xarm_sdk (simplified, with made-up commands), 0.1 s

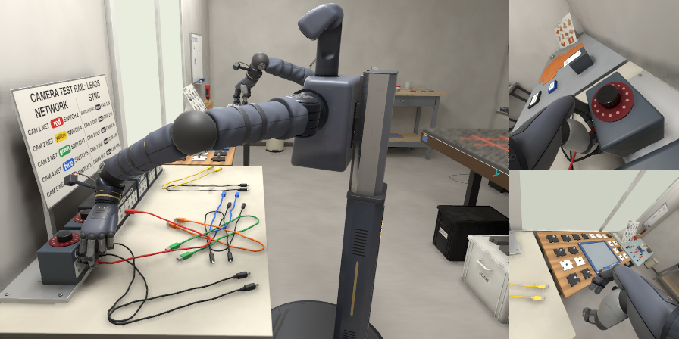R 494 -359 300, 4 6 -100, 82 -58 0, 33, tips 15 22 125, 24 71 125, 6 71 125, -10 40 66, -21 39 60. L 463 589 50, 6 7 -100, 41 -91 -4, 8, tips 13 -37 124, 25 -59 125, 6 -60 125, -10 -43 56, -22 -42 51. Base. Camera -192 1179 544, 35 -88 -31, -93 -38 1
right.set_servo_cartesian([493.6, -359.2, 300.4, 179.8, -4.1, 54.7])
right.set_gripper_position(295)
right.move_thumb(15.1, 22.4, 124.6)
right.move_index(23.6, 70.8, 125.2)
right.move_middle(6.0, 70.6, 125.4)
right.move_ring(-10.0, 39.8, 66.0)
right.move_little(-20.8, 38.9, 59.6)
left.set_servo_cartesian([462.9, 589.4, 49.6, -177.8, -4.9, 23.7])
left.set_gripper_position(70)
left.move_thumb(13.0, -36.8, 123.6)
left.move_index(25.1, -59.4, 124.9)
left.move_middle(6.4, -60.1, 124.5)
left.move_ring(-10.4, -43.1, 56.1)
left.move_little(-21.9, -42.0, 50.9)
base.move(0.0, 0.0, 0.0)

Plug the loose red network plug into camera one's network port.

right.set_servo_cartesian([496.6, -359.5, 298.3, 180.0, -4.0, 54.7])
right.move_thumb(15.2, 22.5, 124.6)
right.move_index(23.6, 69.9, 125.2)
right.move_middle(5.9, 70.8, 125.4)
right.move_ring(-10.1, 39.9, 66.7)
right.move_little(-20.6, 39.1, 59.5)
left.set_servo_cartesian([479.1, 587.8, 48.5, -178.1, -5.5, 23.4])
left.set_gripper_position(0)
left.move_thumb(20.8, -71.8, 105.0)
left.move_index(21.0, -41.6, 117.0)
left.move_middle(5.4, -42.1, 115.5)
left.move_ring(-10.5, -43.2, 55.7)
left.move_little(-21.6, -41.7, 51.3)
